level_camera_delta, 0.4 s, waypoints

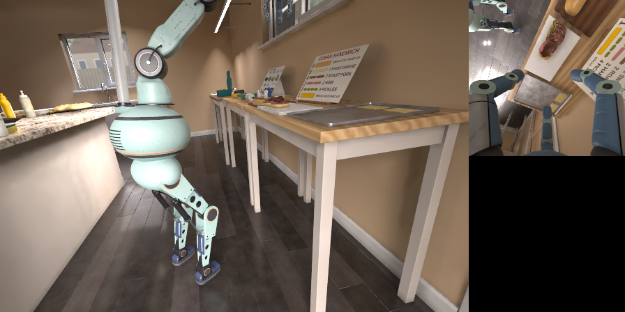R 227 -266 1114, 0 100 1, 98 0 18, 85, tips 0 -50 147, 44 25 147, -44 26 147. Base. Camera 1028, -3 32 95, 100 9 0

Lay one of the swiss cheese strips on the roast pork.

R501500500500500500501t500500500i500500500m500500500 B513467478
